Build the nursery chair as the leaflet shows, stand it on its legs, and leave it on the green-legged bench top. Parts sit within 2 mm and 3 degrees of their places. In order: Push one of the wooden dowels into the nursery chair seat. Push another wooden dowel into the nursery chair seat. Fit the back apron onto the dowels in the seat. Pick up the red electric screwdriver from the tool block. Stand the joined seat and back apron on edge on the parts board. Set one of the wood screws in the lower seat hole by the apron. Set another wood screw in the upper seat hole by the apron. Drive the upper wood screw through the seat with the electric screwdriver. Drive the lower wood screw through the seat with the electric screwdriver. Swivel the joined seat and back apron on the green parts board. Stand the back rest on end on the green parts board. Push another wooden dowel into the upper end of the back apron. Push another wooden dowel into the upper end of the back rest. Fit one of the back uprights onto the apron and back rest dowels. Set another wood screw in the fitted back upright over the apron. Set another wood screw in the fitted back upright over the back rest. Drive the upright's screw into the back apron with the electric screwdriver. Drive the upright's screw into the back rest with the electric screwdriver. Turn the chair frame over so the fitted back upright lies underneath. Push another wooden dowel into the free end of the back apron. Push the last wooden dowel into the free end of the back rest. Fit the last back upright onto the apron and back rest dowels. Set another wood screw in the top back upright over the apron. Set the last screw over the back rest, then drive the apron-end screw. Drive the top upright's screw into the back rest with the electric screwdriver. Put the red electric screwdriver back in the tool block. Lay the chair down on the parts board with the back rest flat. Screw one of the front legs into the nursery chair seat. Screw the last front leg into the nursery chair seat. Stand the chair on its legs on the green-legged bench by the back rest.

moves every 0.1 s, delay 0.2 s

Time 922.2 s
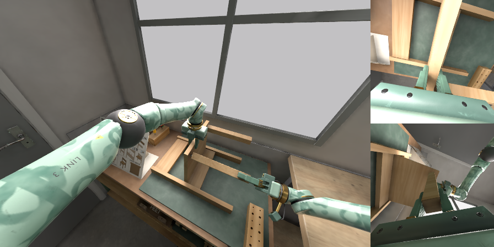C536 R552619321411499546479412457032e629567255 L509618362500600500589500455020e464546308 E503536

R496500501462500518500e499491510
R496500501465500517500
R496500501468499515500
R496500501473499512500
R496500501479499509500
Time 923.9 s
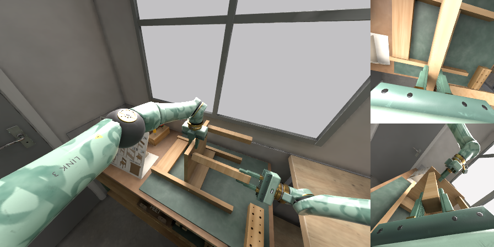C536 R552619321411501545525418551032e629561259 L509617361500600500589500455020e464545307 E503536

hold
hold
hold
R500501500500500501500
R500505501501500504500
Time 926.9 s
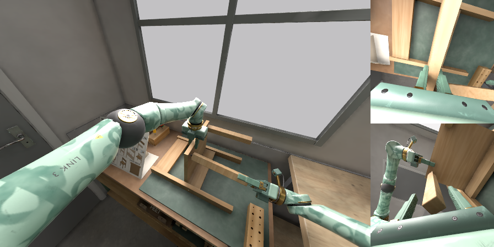C536 R552622321411495545524580556078e625583242 L509617361500600500589500455020e464545307 E503536

R500499500502500499463
hold
hold
hold
R500497499499500499500
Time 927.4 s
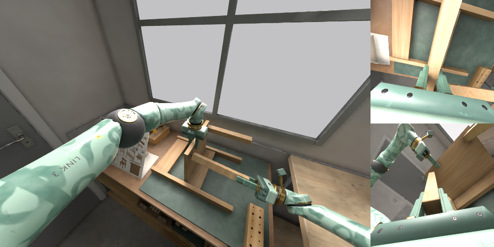C536 R552622321411495544534556575032e625585241 L509617361500600500589500455020e464545307 E503536

R500494499498500498500
R500493499498500497500
R500493499495500499500
R500495500478500509500
R500498500459500520500
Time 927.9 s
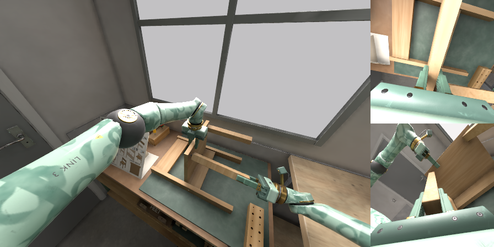C536 R552620321411498545536557574032e626582241 L509617361500600500589500455020e464545307 E503536

R500499500450500526500
R500499500448500527500e504489510
R500499500448500526500
R500499500447500526500
R500500500447501526500
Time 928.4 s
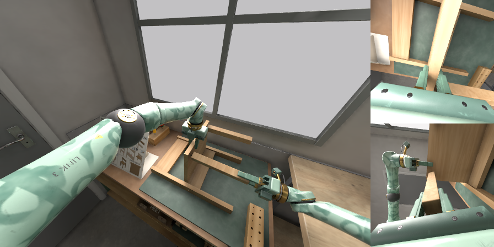C536 R552619321410500544509598519032e628577244 L509617361500600500589500455020e464545307 E503536

R500500500447501526500
R500501500447500526500
R500501500447500526500e501490509
R500501500447500526500
R500500500447500526500
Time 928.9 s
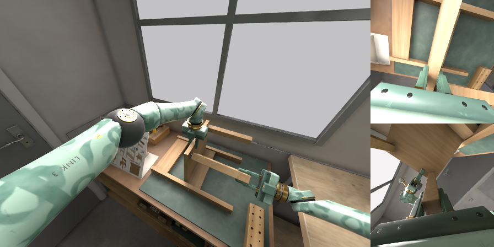C536 R552619321410499544466565432032e629573248 L509617361500600500589500455020e464545307 E503536

R500500500447500526500
R500500500447499526500
R500500500447499526500
R500500499447499526500e500489511
R499500499447499526500
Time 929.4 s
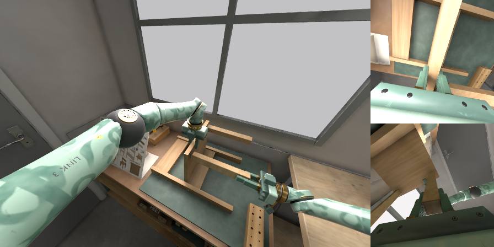C536 R552619321411499545458464416032e629570252 L509617361500600500589500455020e464545307 E503536

R500500500447499526500
R499500499448499527500
R499500499448499527500
R499499500448499527500
R500499500451499525540
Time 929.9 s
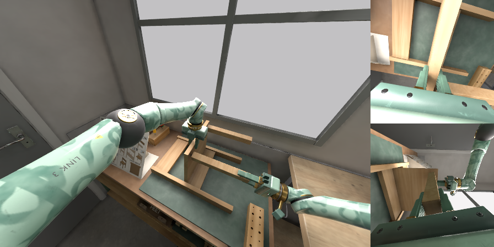C536 R552619321411500545494401488032e629565256 L509617361500600500589500455020e464545307 E503536

R500499500469499516500
R499499499488499507500
hold
R500500499
hold
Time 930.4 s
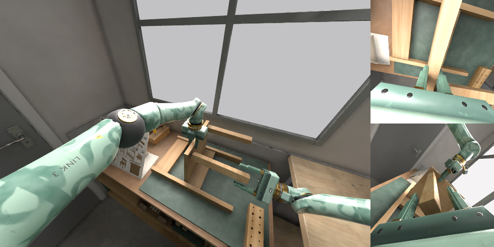C536 R552619321410500544525418551072e628563259 L509617361500600500589500455020e464545307 E503536

hold
R500500499521501489500e501501498
R500500499542501478500
R500500499552500472500
R500499499552500472500
R500499499553500472500
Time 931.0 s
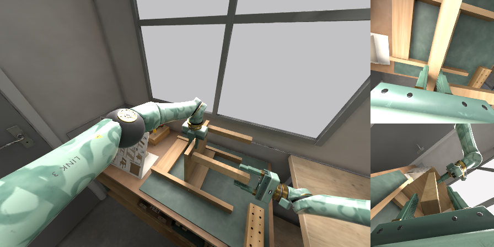C536 R552619321411500545513404525072e629563258 L509617361500600500589500455020e464545307 E503536

R500499499553500473500
R500500500552500473500
R500500500552501473500
R500500499552501473500e500505494
R500500499552500472500
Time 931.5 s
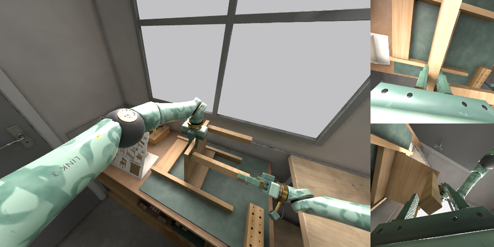C536 R552619321410500544468430436072e629568253 L509617361500600500589500455020e464545307 E503536

R500499500552500472500
R500500499553500472500
R500499498553500473500
R500499499552500473500
R500500499552500473500
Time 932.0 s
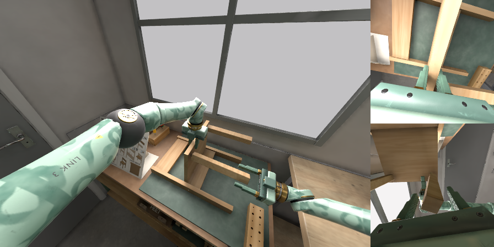C536 R552619321410501545457529414072e629571250 L509617361500600500589500455020e464545307 E503536

R500500499552500473500
R500500499552500473500
R500499499553500473500e499506494
R500499499553500473500
R500499499553500473500
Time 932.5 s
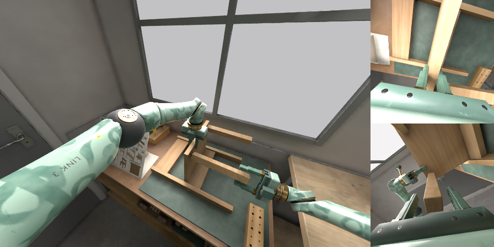C536 R552619321410501544491598481072e629576245 L509617361500600500589500455020e464545307 E503536

R499500499552500473500
R500500499549500475460
R500500500531500484460
R500500500512500494460
R500499500502500500468
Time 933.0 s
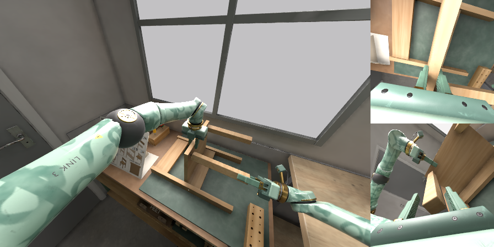C536 R552619321410501545534566567051e627580241 L509617361500600500589500455020e464545307 E503536

R500499499496500502500
R499498499479501511500
R499499500460501521500
R500499501450500527500e503489510
R500499501448501527500
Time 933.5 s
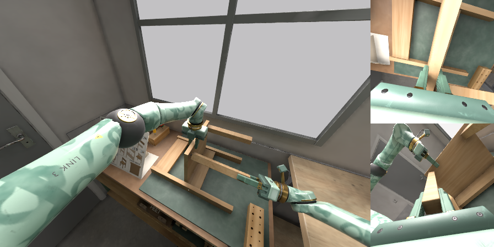C536 R552619321411501545533567566032e628580241 L509617361500600500589500455020e464545307 E503536

R500499500447501527500
R500500500447501527500
R500500501447501527500
R500500501447501526500
R500500501447501526500
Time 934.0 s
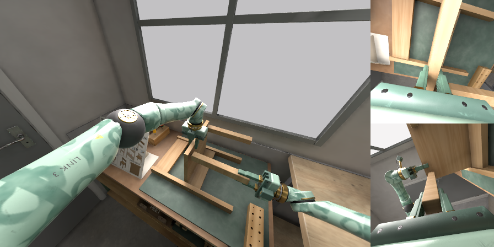C536 R552619321410499544490598480032e629576246 L509617361500600500589500455020e464545307 E503536

R500501500447501525500e502489509
R500501500447500525500
R500501500447500525500
R500501500447500525500
R500501500446499526500
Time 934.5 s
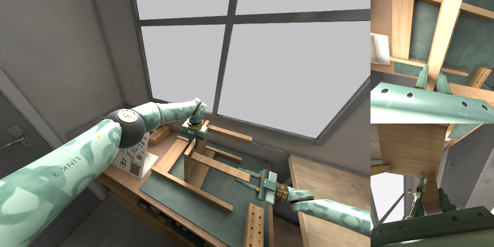C536 R552619321410499544457527414032e629571250 L509618361500600500589500455020e464545307 E503536

R500501500447499526500
R499500499447499526500
R499500499447499525500e501489509
R500500499447498526500
R500500499447498527500
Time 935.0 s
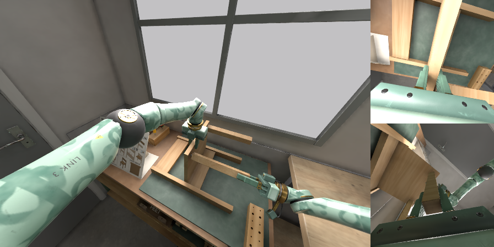C536 R552619321411499545469429437032e629568253 L509617361500600500589500455020e464545307 E503536

R499500499448498527500
R499499499448498527500e498490511
R499499499451498525528
R499499499469499516500
R500499499488499507500
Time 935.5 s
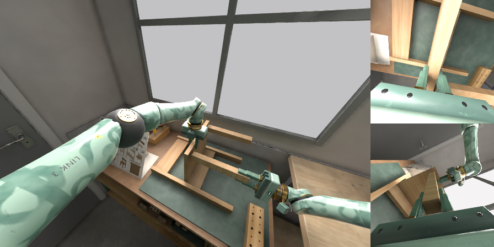C536 R552619321411500546513404526032e629564258 L509617361500600500589500455020e464545307 E503536

hold
hold
hold
R500500500522500489500
R500500500542500478500
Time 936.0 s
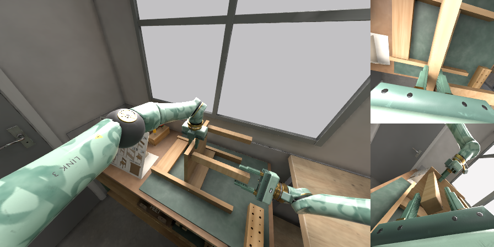C536 R552619321410500545526418552060e628562260 L509617361500600500589500455020e464545307 E503536

R500500499552501473500
R500499499552501472500
R500500499552500472500e501505493
R500500499552500473500
R500499499553500473500
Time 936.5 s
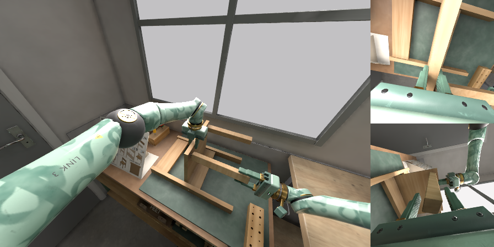C536 R552619321411500545493401487060e629566256 L509617361500600500589500455020e464545307 E503536

R500500499553501472500
R500499499552500472500
R500500499552500473500
R500499499552500473500
R500500499552500473500e500505494
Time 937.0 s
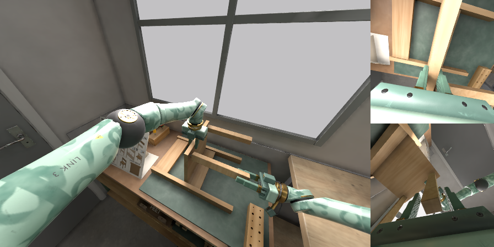C536 R552619321410501545458466416060e629569252 L509617361500600500589500455020e464545307 E503536

R500500499552500473500
R500500500553500473500
R500500499553501473500
R500499499552501473500
R499499499552500473500
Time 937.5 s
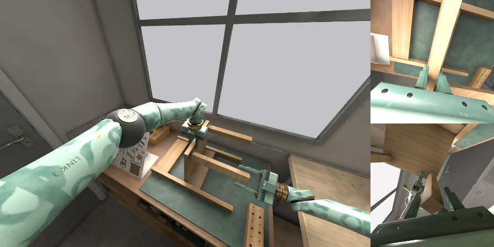C536 R552619321410500544467566433060e629573248 L509617361500600500589500455020e464545307 E503536

R499499499552500473500e499506494
R500500499552500473500
R500500499553500473500
R500500499553500473500
R500500499549500475460
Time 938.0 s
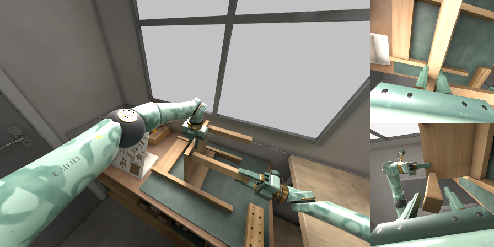C536 R552619321411501545510598519060e629577244 L509617361500600500589500455020e464545307 E503536

R500499500531500484460
R500499500512500494460
R500499499502500499469
R500499499497501502500
R500499499479500511500
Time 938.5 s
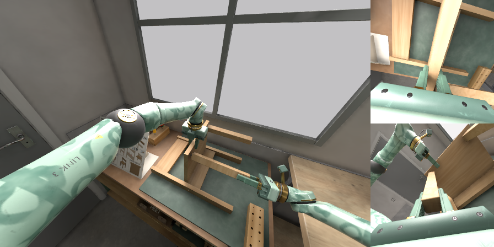C536 R552619321410500544537557573031e627581241 L509617361500600500589500455020e464545307 E503536

R500499500460500521500
R500499500449500526500e504489510
R500499500447501527500
R500500500447501527500
R500500500448501527500
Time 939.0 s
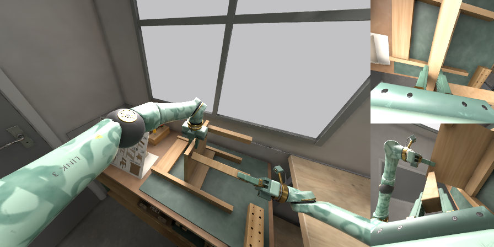C536 R552619321410500544518591537032e628578243 L509617361500600500589500455020e464545307 E503536

R501500501448500526500
R501500501447500526500e502489509
R500501500446501526500
R500501500447500526500
R500501500447500526500
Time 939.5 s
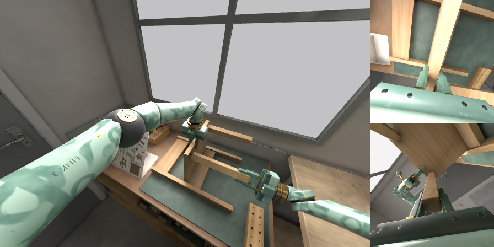C536 R552619321410499544473580446032e629574247 L509617361500600500589500455020e464545307 E503536

R500500500447500526500
R500500499447500525500e502489509
R500501500447499526500
R500501500447499526500
R500500499447499526500
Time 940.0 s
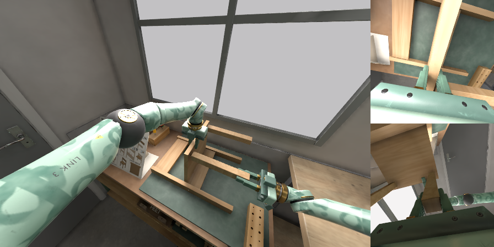C536 R552619321411499545456485412032e629570251 L509617361500600500589500455020e464545307 E503536

R500500499447499526500
R500500499447499527500
R500500499447499527500e499490510
R499500499447499527500
R500500499448499527500
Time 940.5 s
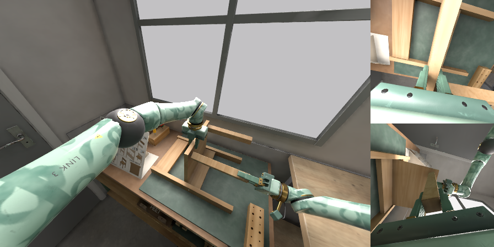C536 R552619321411500545485406469032e629566255 L509617361500600501589500455020e464545307 E503536

R500500499451499526528
R500499499469499516500
R500499499488500506500
hold
hold
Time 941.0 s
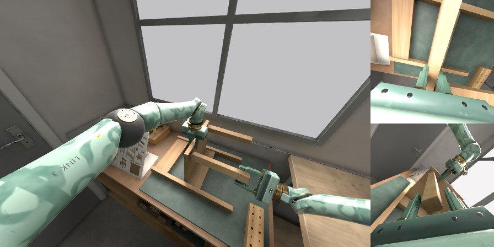C536 R552619321411500545525417550060e628562259 L509617361500600500589500455020e464545307 E503536

R499499500
hold
hold
hold
R500499499521500489500
R500499499542500478500
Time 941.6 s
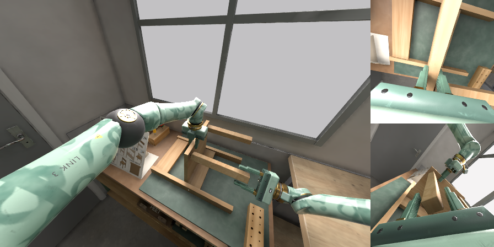C536 R552619321411500545525418551060e629562259 L509617361500600500589500455020e464545307 E503536

R501500499552500473500e501506493
R501500499552500472500
R500500499552500472500
R500500499552500472500
R500500499553500473500
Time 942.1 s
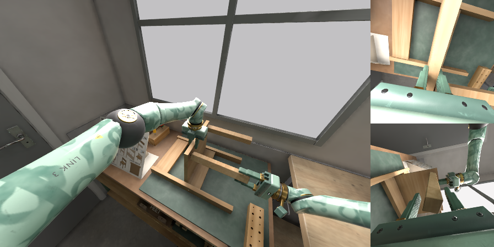C536 R552619321411500545493401487060e629565256 L509617361500600500589500455020e464545307 E503536

R500499499553500473500
R500500499552500473500
R500500499552500472500
R500500499552501472500e500505494
R500499499553501473500
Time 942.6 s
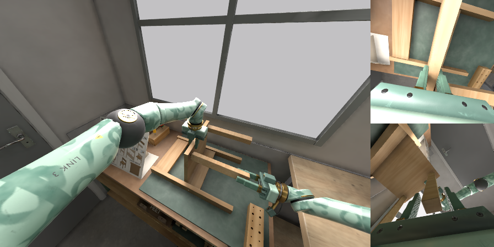C536 R552619321410500544458465416060e629569252 L509617361500600500589500455020e464545307 E503536

R500499500553500473500
R500500500552500473500
R500500499552500473500
R499500499552500473500
R499499499553500472500
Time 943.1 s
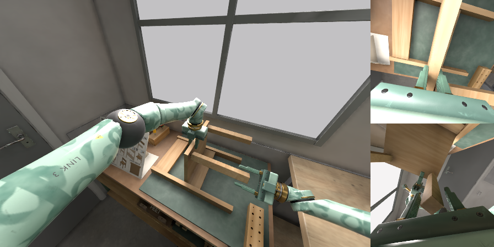C536 R552619321411500545467566433060e629573248 L509617361500600500589500455020e464545307 E503536

R500499499553501473500e499506493
R500500499553500473500
R500500499552500473500
R500499500552500473500
R500499499549500475460
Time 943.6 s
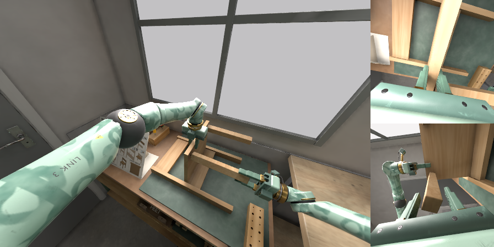C536 R552619321410500545510598520060e628577244 L509617361500600500589500455020e464545307 E503536

R500500499531500484460
R500500499512500494460
R500499500502500499469
R500499500497500502500
R500499500479500511500
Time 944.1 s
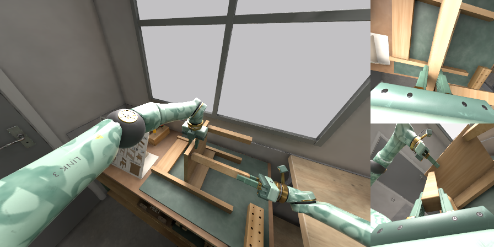C536 R552619321411500545537557573032e627581241 L509617361500600500589500455020e464545307 E503536

R500499500459500521500
R500499500449501526500
R500500500448501527500e504489509
R500500500448501527500
R500500501447500526500
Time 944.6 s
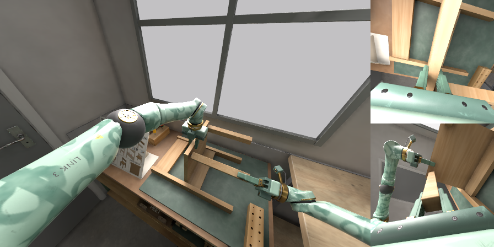C536 R552619321410500544518591537032e628578243 L509617361500600500589500455020e464545307 E503536

R500500501447501526500
R500500500447501526500
R500501500447500526500
R500501500447500526500
R500501500447500526500e501490509
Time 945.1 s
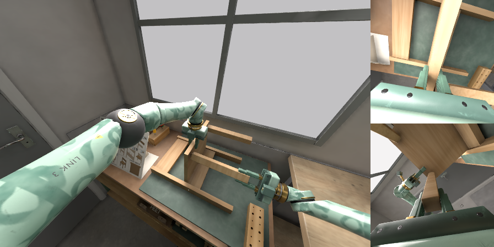C536 R552619321410499544473580446032e629574247 L509617361500600500589500455020e464545307 E503536

R500501500447500526500
R500501500447500526500
R500501499447500526500
R500501499447499526500
R500501499447499526500
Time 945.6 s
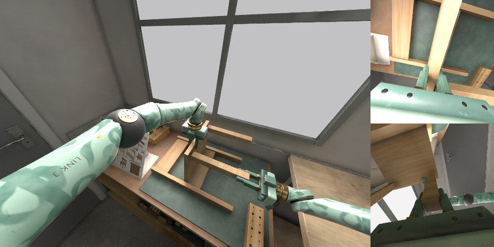C536 R552619321411499545456485412032e629570251 L509618361500600500589500455020e464545307 E503536

R499501499448499526500e500491510
R499501499447499527500
R499501499447499527500
R499500499447499527500
R499500499448499527500
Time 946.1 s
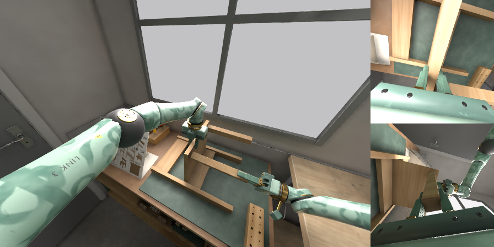C536 R552619321411499545485406469032e629566255 L509617361500600501589500455020e464545307 E503536

R499500499451499525528e497491511
R499499499469499516500
R499499499488500506500
hold
hold
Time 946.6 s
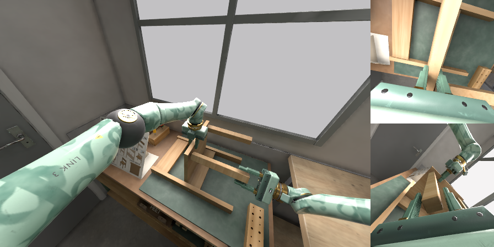C536 R552619321410500545525417550060e628562260 L509618361500600500589500455020e464545307 E503536

hold
R500499499521500489500
R500499499542500478500
R501500499552500473500
R500500500553500473500
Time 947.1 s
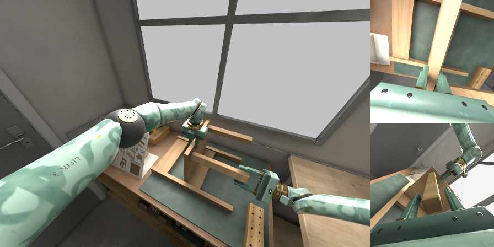C536 R552619321411501545517408534060e629563259 L509617361500600500589500455020e464545307 E503536

R500500499552500472500
R500499499552500472500
R501499499552500473500e501505494
R500500499553500473500
R500500499553500473500
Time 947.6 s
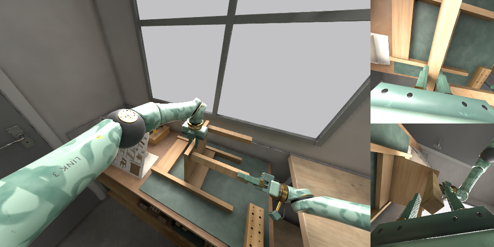C536 R552619321410501544472422444060e629567254 L509617361500600500589500455020e464545307 E503536

R500499499552501472500
R500499500552501473500
R499499499553500473500
R500500499553500472500
R500500499552500472500e500505494
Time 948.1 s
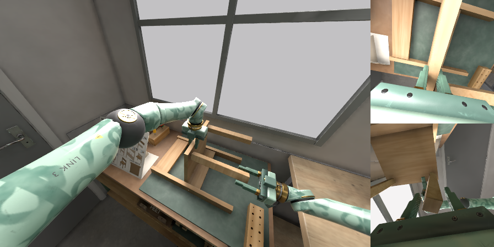C536 R552619321411500545456518412060e630571250 L509617361500600500589500455020e464545307 E503536

R500500499552500473500
R499499499552500473500
R500500499552500473500
R500500499552500473500
R500500499553500473500
